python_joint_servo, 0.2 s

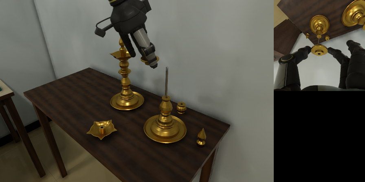R joints -20 30 -17 132 -6 -3 -64, 636 18 319, 39 -9 -92, 23 97 0, 52, tips 0 -39 176, 30 95 176, 0 36 178, -30 96 176. Torso joints 698. Camera 345 -462 522, 40 77 -50, 88 -48 -4
arm.servo_j([-0.346, 0.522, -0.291, 2.302, -0.108, -0.050, -1.110])
arm.gripper.move(0.052)
arm.move_thumb(0.000, -0.039, 0.176)
arm.move_index(0.030, 0.095, 0.176)
arm.move_middle(0.000, 0.036, 0.178)
arm.move_ring(-0.030, 0.096, 0.176)
torso.move(0.698)

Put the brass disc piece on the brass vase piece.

arm.servo_j([-0.239, 0.544, -0.213, 2.217, -0.161, -0.005, -1.135])
arm.gripper.move(0.037)
arm.move_thumb(0.000, -0.016, 0.170)
arm.move_middle(0.000, 0.004, 0.168)
arm.move_ring(-0.030, 0.097, 0.176)
